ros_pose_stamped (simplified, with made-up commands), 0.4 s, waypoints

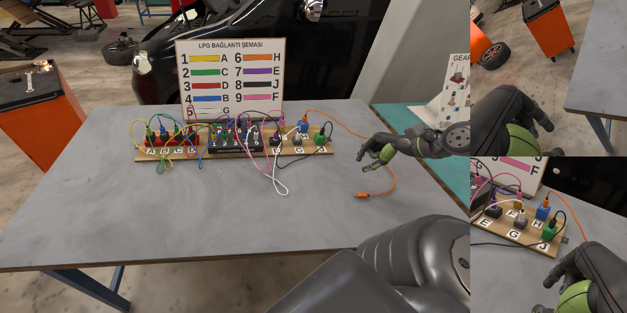R 240 -579 930, 19 30 -94, 87 -50 2, 12, tips 16 27 125, 15 66 125, 6 44 74, -10 41 66, -22 39 59. L 399 363 1038, 3 -16 -99, -98 -18 0, 11, tips 15 -28 124, 15 -66 125, 6 -43 75, -10 -40 66, -22 -39 59. Base. Head -33 45. Camera 87 -44 1377, 59 -38 -71, -54 -84 0
right_pose: {position: {x: 0.2396, y: -0.5785, z: 0.9301}, orientation: {x: -0.851, y: -0.493, z: -0.159, w: 0.083}}
right_gripper: {position: 0.0123}
right_thumb: {thumb_x: 0.0155, thumb_y: 0.0275, thumb_z: 0.1246}
right_index: {index_x: 0.0153, index_y: 0.0659, index_z: 0.1252}
right_middle: {middle_x: 0.0065, middle_y: 0.0436, middle_z: 0.0740}
right_ring: {ring_x: -0.0096, ring_y: 0.0405, ring_z: 0.0657}
right_little: {little_x: -0.0216, little_y: 0.0387, little_z: 0.0594}
left_pose: {position: {x: 0.3991, y: 0.3626, z: 1.0378}, orientation: {x: 0.765, y: -0.638, z: 0.063, w: 0.052}}
left_gripper: {position: 0.0113}
left_thumb: {thumb_x: 0.0150, thumb_y: -0.0282, thumb_z: 0.1243}
left_index: {index_x: 0.0152, index_y: -0.0657, index_z: 0.1254}
left_middle: {middle_x: 0.0058, middle_y: -0.0432, middle_z: 0.0746}
left_ring: {ring_x: -0.0100, ring_y: -0.0401, ring_z: 0.0660}
left_little: {little_x: -0.0217, little_y: -0.0394, little_z: 0.0595}
base: {forward: 0.0000, left: 0.0000, turn_left: 0.000}
head: {pan: -0.572, tilt: 0.790}

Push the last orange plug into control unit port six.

right_pose: {position: {x: 0.1698, y: -0.6152, z: 0.9066}, orientation: {x: -0.830, y: -0.468, z: -0.267, w: 0.146}}
right_gripper: {position: 0.0124}
right_thumb: {thumb_x: 0.0154, thumb_y: 0.0274, thumb_z: 0.1244}
right_index: {index_x: 0.0153, index_y: 0.0655, index_z: 0.1251}
right_middle: {middle_x: 0.0063, middle_y: 0.0438, middle_z: 0.0736}
right_ring: {ring_x: -0.0096, ring_y: 0.0405, ring_z: 0.0658}
right_little: {little_x: -0.0212, little_y: 0.0388, little_z: 0.0592}
left_pose: {position: {x: 0.3988, y: 0.3623, z: 1.0374}, orientation: {x: 0.766, y: -0.638, z: 0.063, w: 0.053}}
left_thumb: {thumb_x: 0.0149, thumb_y: -0.0282, thumb_z: 0.1243}
left_index: {index_x: 0.0149, index_y: -0.0657, index_z: 0.1253}
left_middle: {middle_x: 0.0057, middle_y: -0.0433, middle_z: 0.0747}
left_ring: {ring_x: -0.0101, ring_y: -0.0400, ring_z: 0.0660}
left_little: {little_x: -0.0213, little_y: -0.0397, little_z: 0.0587}
head: {pan: -0.571, tilt: 0.790}
